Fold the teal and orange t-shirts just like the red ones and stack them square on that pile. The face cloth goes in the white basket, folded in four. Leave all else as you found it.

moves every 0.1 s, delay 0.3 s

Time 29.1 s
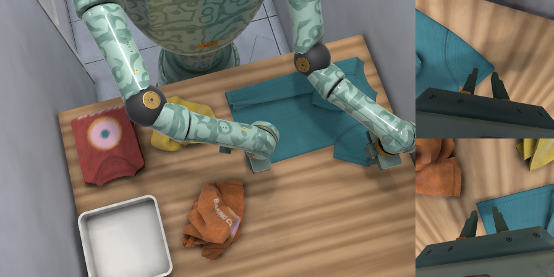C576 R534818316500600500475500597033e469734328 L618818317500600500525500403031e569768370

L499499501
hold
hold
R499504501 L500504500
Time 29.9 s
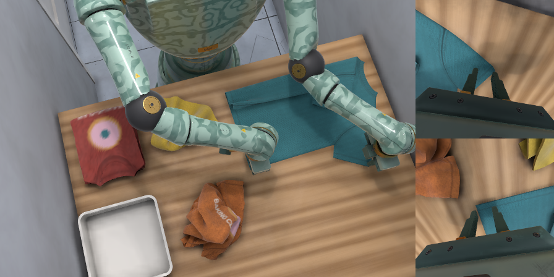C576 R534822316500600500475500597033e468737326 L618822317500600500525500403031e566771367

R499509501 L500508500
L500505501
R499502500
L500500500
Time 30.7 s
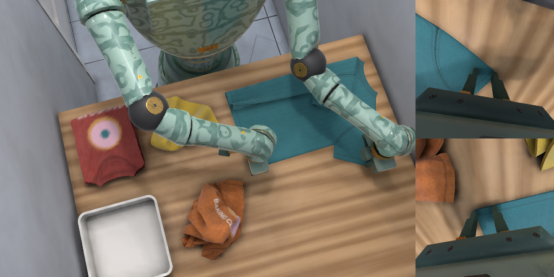C576 R534827316500600500475500597033e469741327 L619827317500600500525500403031e567773368

R500502500 L500502501
R500503501 L500502500
R500503501500500500497 L500503500
R500503500500500500496
R500503500500500500494 L499503501500500500494
R500503501 L499503502
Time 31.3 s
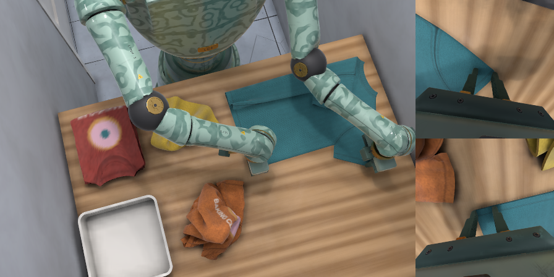C576 R534828316500600500475500597033e469741328 L619827316500600500525500403031e568773368

R499503502500499500493 L499503503500500500490
R499503503 L499503503
R499502503500500500494 L499503504501500500492
R499502504 L499503504
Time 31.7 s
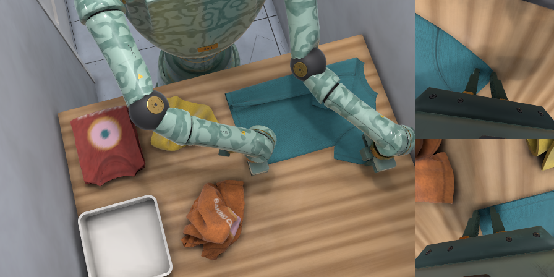C576 R534828316500600500475500597024e469742328 L618827317500600499525499403025e567773369

R499503504500500500496 L499503504500500500496
R499503504 L499503504
R498502504500500500495 L499503504501500500495
R498502504 L499503504
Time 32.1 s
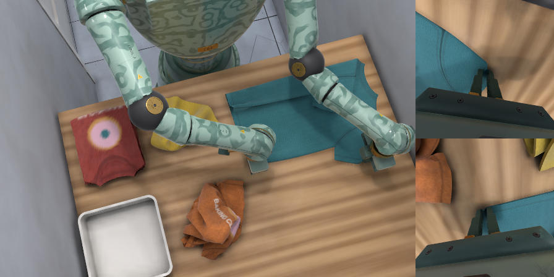C576 R533828317500600500475500597012e469741327 L618827318500600500525499403012e566774369

R499503504 L499503504
hold
L499503502
hold
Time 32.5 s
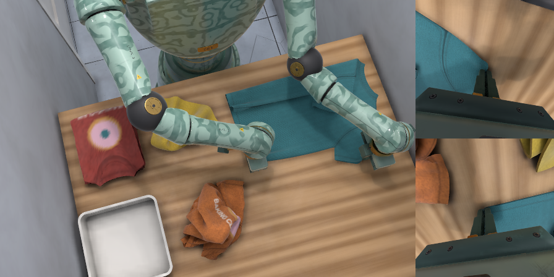C576 R533828318500600500474500597004e468741327 L618827319501600500525499403003e565774369

hold
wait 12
Le507507508
Le514511514
Le517512517
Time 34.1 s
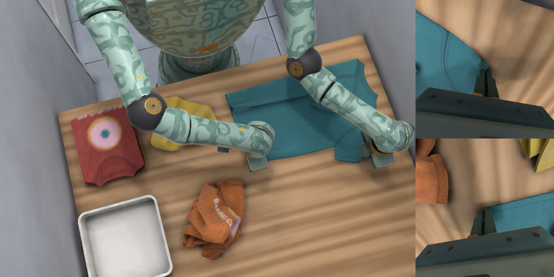C576 R533828318500600500474500597004e468741327 L618827319501600500525500403003e565775369

Le518511516
Le519509516
Le521507516
Le523505517
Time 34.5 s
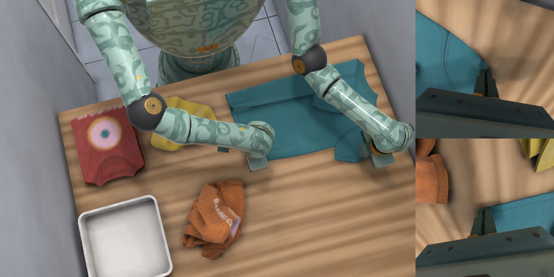C576 R533828319500600500474500597004e468741327 L618827319501600500525500403003e569778374

Le524503517
Le525501516
Le526499516
Le527497515
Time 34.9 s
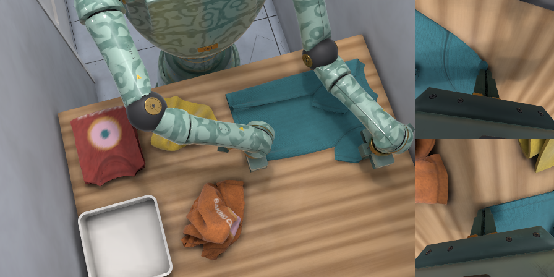C576 R533828319500600500474500597004e468741327 L618827319501600500525500403003e578781379

Le527494515
L500503502e528490514
Le528487512
Le527485510
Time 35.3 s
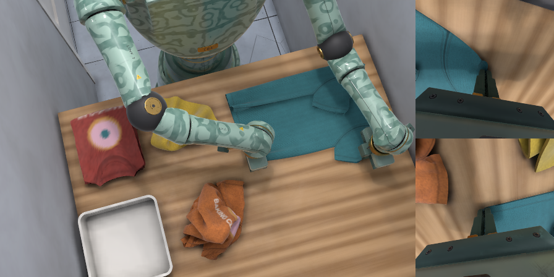C576 R533828319500600500474500597004e468741327 L618827319501600500525500403003e588780385

Le525484508
Le524482506
R499502502 Le522481505
R499500502 L500497503
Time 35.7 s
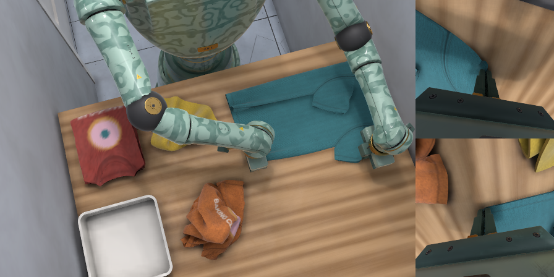C576 R533828319500600500474500597004e468741327 L618827319501600500525499403003e599775390

R500498502 L500488505
R499495503 L499477508
R499491505 L497469511e517486512
R498490506 L495469516e520484516
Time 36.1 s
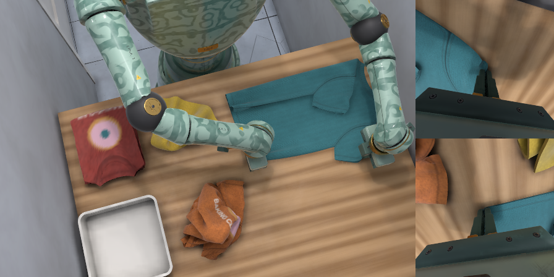C576 R533828319500600500474500597004e468741327 L618827320501600500525500403003e608768392

R498491506 L494471520e518486519
R497492507 L492475525
R501500500 L501500501500500500500
R503503498
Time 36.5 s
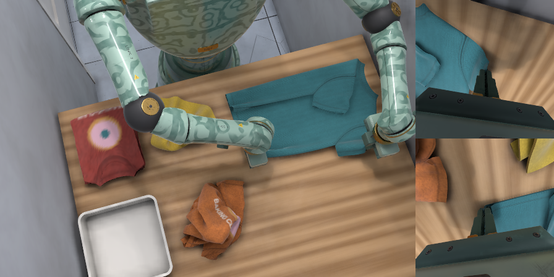C576 R532825321500600500474500597004e467739326 L616814325501600499525499403003e614764397

hold
L499499500
hold
hold
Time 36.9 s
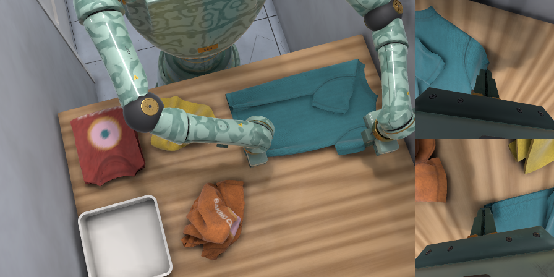C576 R532824321500600500474500597004e467738326 L616814326501600500524499403003e616763398

hold
hold
Le496506500
Le489515499
Le483522497
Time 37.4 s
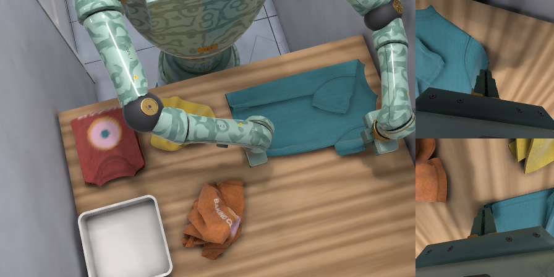C576 R532824321500600500474500597004e467738326 L615814325501600499524499403003e616763398

Le479523495
Le476523493
Le474521492
Le472520490
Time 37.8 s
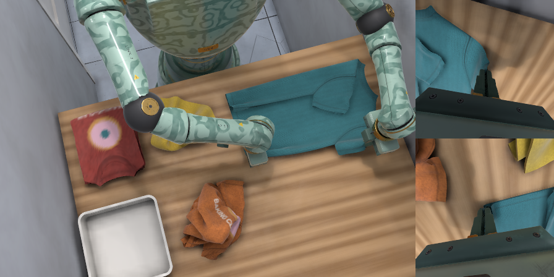C576 R533824321500600500474500597004e467738326 L616813325500600499524499403003e612768398

L499500500e471518488
Le478512490
hold
hold
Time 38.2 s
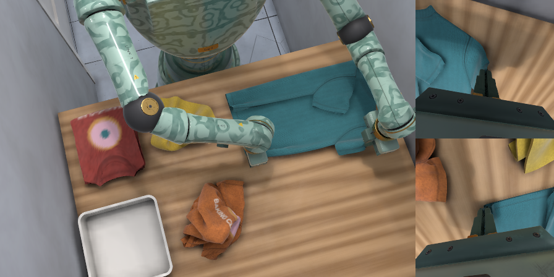C576 R533824321500600500474500597004e467738326 L616814326500600499524499403003e601777395

hold
R499498502 L498494505497500499500
R498495505 L497489511493500498500e508506521
R497492508 L496485518489499498500e513507536
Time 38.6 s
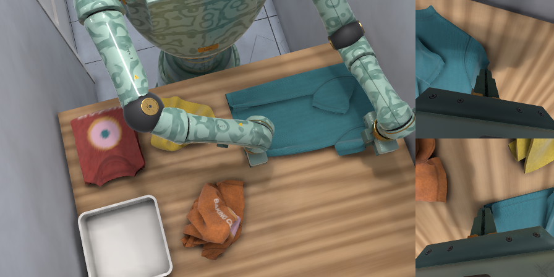C576 R533824321500600500474500597004e467738326 L616814326501600499524499403003e596780393

R496492510 L494483523487499498500
R496493509 L493484528487500497500
R497494509 L491488530488500497500
R497495509 L491492531488500497500e491515545
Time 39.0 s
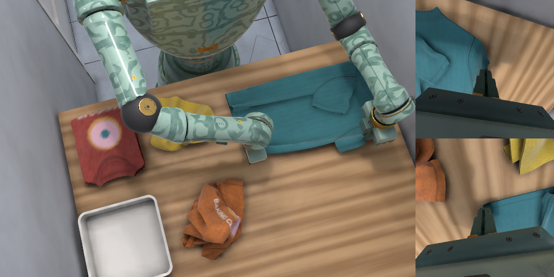C576 R532822323500600500474500597004e466737325 L614809330504599488525487404003e599782401

R498497509 L491494531488500497500e484515544
R497499508 L491498532490500497500e481513543
R497500509 L491502532492500498500e478510543
R497501510 L490507532493500498500e473510542
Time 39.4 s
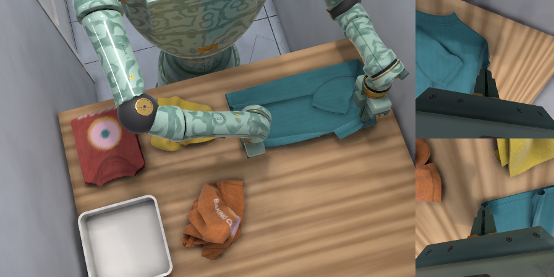C576 R531820327500600500475500597004e465735324 L611805343508595470524469408003e599787420

R498501510 L490509532494500498500e468508542
R497501510 L491511532495500498500e467505541
R497501510 L492512531496500499500e466501540
R497503509 L492515531496500499500e464499538
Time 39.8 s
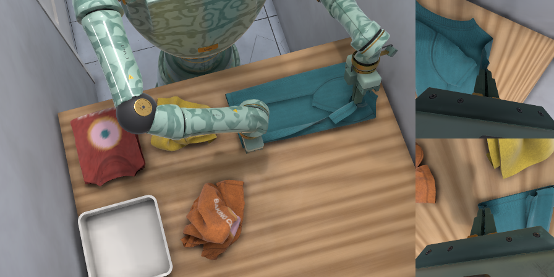C576 R530820331500600500474500597004e464735324 L608806356511590458523457413003e590792438

R498505509 L492518529497500499500e463496536
R498506508 L492521526498499499500
R498506507 L493524523
R498506505 L495522517
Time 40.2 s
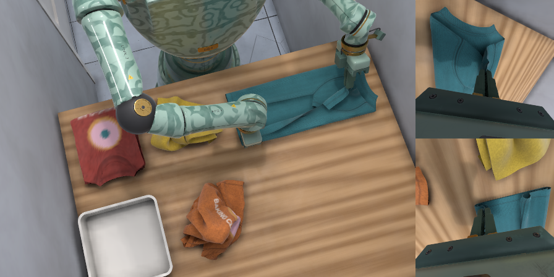C576 R529821334500600500474500597004e464735324 L605811369512587453522451415003e576793455

R499505503 L497518512
L498509506
R500501501
L499500500
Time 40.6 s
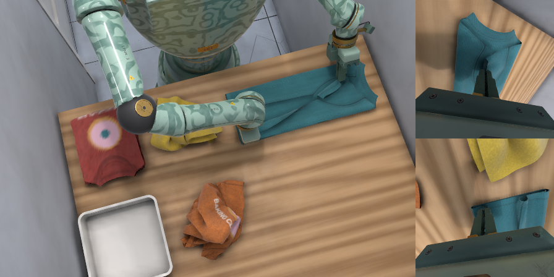C576 R528824337500600500474500597004e464737324 L602821377513587452522450416003e563791466

hold
hold
R500500498 L501500498501500500500
R500500497500500500518 L502500495503501501519
R500501497 L501501495507501503500
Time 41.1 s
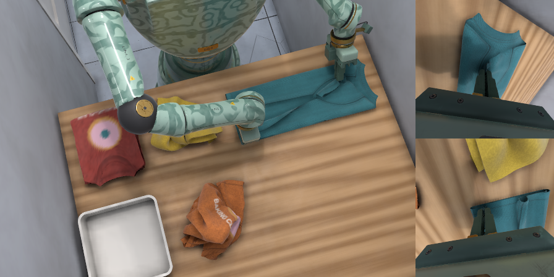C576 R528825337500600500474500597004e464738324 L602822378513587452522450416003e561790467

R500502499500500500507 L500500497510500503507
R499501503 L499500503512500503500
R498500508 L497500509512500503500
R497500514 L496500515512500504500
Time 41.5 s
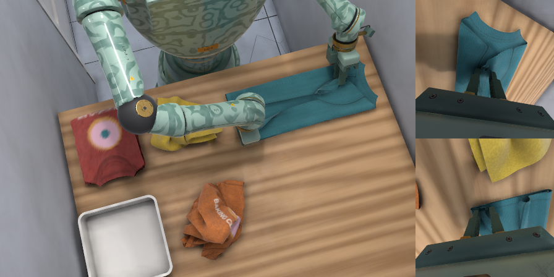C576 R528825336500600500474500597028e464738324 L602823376510590458523457413029e565791464

R495500519 L494500519512500504500
R495500521 L493500520512500503500
R495499521 L493500520512500503500
R495498519 L493500518511500503500
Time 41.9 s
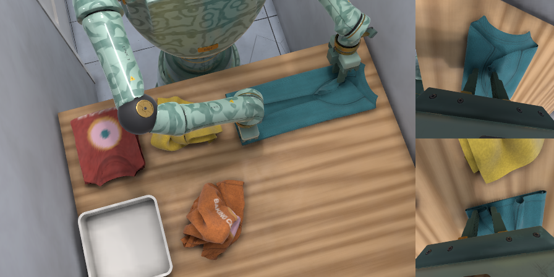C576 R527825340500600500474500597028e464738325 L601823381506596474524473407029e573792460

R496496515500501500500 L494498515511501504500
R498487507500507500500 L496491508509507503500e537485499
R501478499500514500500 L498484500507514502500e551477497
R502478493500518500500 L498484494505518501500e552474493
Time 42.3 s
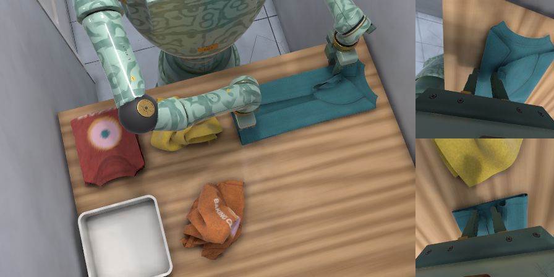C576 R525825348500600500474500597028e464738325 L598823388503599489525489404029e578789461

R503483490500519500500 L497487491503519501500e544475489
R503488487500519500500 L495491487501519501500e529485485
R500500500500500500500 L500500500500500500500
hold
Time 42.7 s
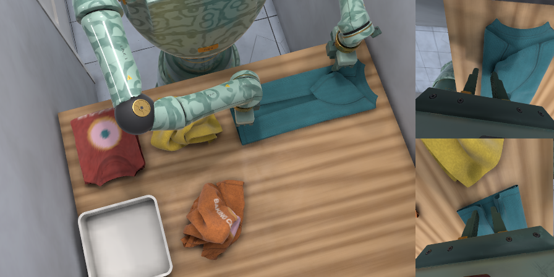C576 R526817347500600499494501600028e463735324 L597818388501600499506499400029e596781460

hold
hold
hold
hold
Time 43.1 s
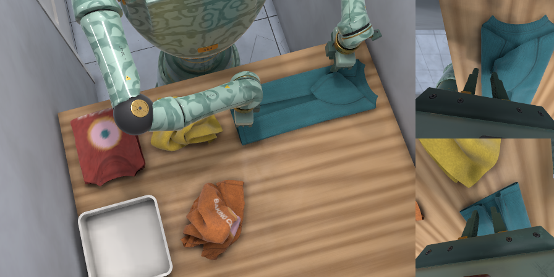C576 R526817347500600499497501600028e463735323 L597817388500600499503499400029e599780459

B499499504
B497496515
R500499501 B495493530
B492489543
B490486555
B488483566
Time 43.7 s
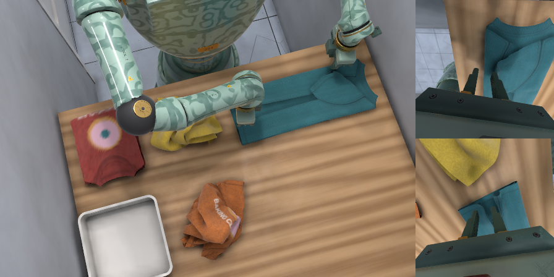C576 R527817348500600500494500600028e464735323 L597818391500600499506499400029e598780461

B488482572
B487480576
B487480577
B487481575
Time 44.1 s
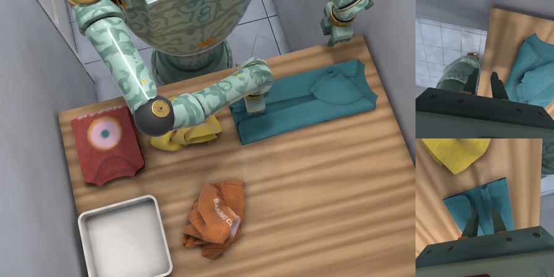C576 R533817357500600500478500598028e473735322 L594817411500600499523499403029e585780478

B488483567
B489485559
B491488547
B494492533
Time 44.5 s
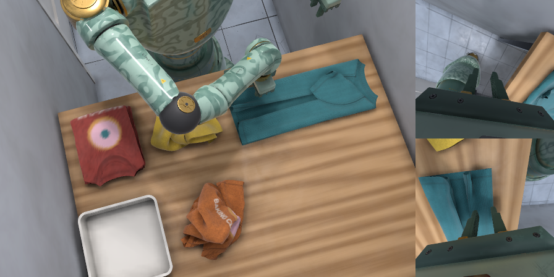C576 R537817370500600499458501591028e487735323 L586817436500600499543499410029e563780500

B497495519
hold
hold
hold
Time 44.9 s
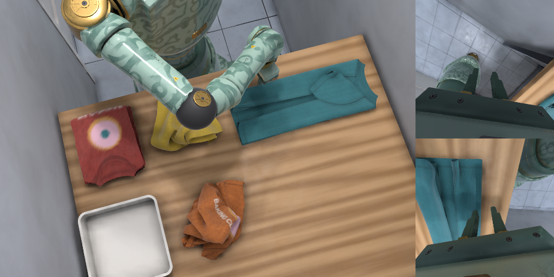C576 R539817378500600499447501585028e496735326 L579817450501600499554499416029e546780511

hold
R499500494500504500500 L498500491499503499500
R498500487500508500503 L497501479498506498500
R496500479500514500500 L494501466496510496500e505515479
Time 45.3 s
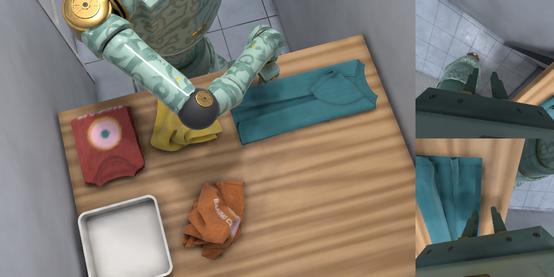C576 R539817378500600500446501584028e497735326 L579817450500600499554499416029e544780512

R495500474500518500500 L492501458495513495503e502520472
R495500472500519500500 L489501455495514494500e500521468
R495500473500519500500 L488501455495515494503e498519468
R495500474500519500500 L486501456494515495500e495518469
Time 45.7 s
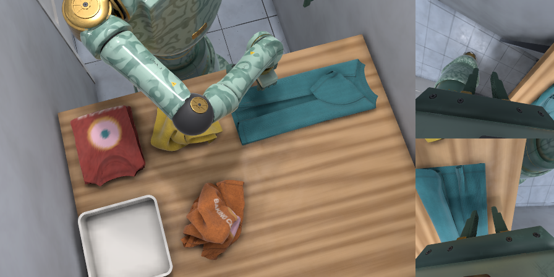C576 R538817372500600500459501591031e494735323 L577818440504600495545494411029e546783508

R496500474500520500503 L485500458494515495500e493516471
R496500475500520500500 L484500460494514495500e492514473
R496500476500520500500 L483500460494515495500
R496501477500519500500 L481500462496516496500
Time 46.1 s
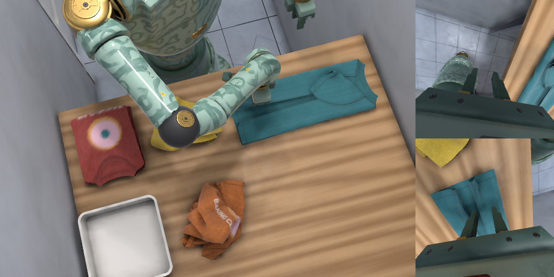C576 R536817362500600500482500598031e486736316 L573819424509599488527486405033e546791494

R496501478500519500500 L479499464498517496500
R496501478500519500500 L477499465500519497500
R496501479500520500500 L476499466500519498500
R497501480500520500500 L475499467500519498500
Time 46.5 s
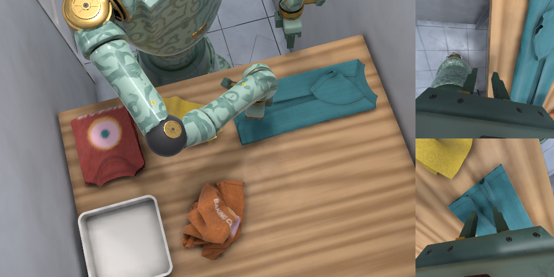C576 R534817352500600500511500599034e480737311 L565819408512597479505478403033e543796483

R497501480500519500500 L474499468500519498500
R496501481500519500500 L472499469500519498500
R496501483499519500500 L472499471500519498500
R497501486499516500500 L475499477500516498500
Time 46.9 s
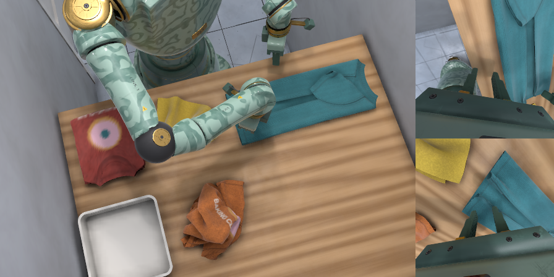C576 R533818343500600500539500592034e474738308 L555819393510597476478479405033e544798471

R499500490500511500500 L482499484500511499500
R499500495 L490499492500506499500
R499500499500502500500 L496500497
hold
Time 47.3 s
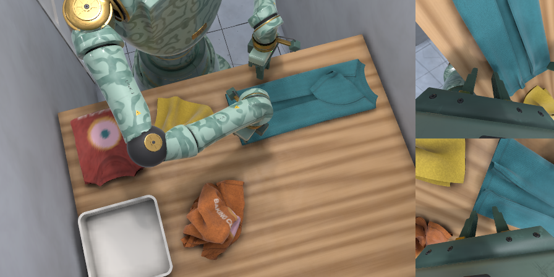C576 R531818336500600500562500578034e470739307 L543819381507597475452481415033e543799460

hold
hold
hold
Le512496501
Le533489501
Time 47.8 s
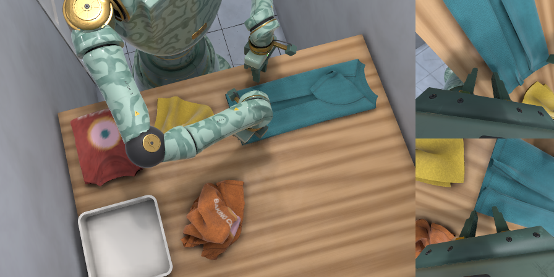C576 R531818335500600500565500576034e469740306 L541819380507597475448482416033e542799458

Le549481500
Le552476498
Le549472495
Le546470493
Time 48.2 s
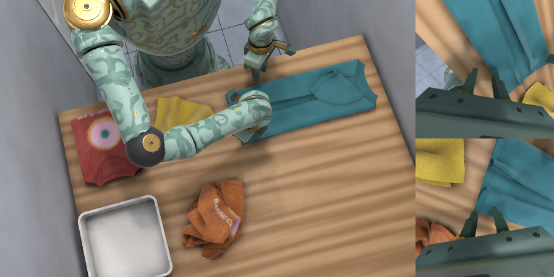C576 R531818335500600500565500576034e469740306 L541819380507597475448482416033e548797458

Le543467490
Le539465488
Le535464487
Le531462485
